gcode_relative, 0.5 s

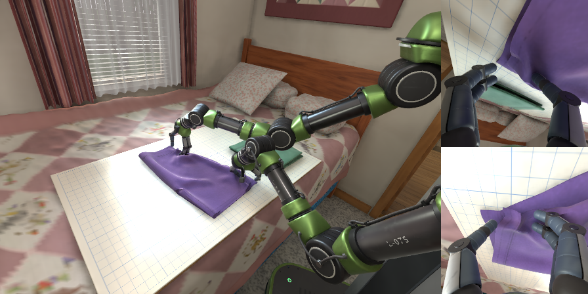R 825 -255 44, 21 6 -98, -92 34 -18, 59, tips 0 -38 146, 12 40 147, -12 37 147. L 461 -191 54, -17 -48 -86, 98 3 -21, 58, tips 0 38 146, 12 -37 147, -12 -37 147. Base. Camera 386 516 614, 24 -82 -53, -94 -33 9

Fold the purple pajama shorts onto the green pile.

T1 G91 G1 X-3.0 Y-2.0 Z31.9 A0.0 B0.0 C0.0 S59.3
T1 M100 (index) 0.0 -3.6 0.0
T2 G91 G1 X2.7 Y7.0 Z30.2 A0.0 B0.0 C0.0 S59.1
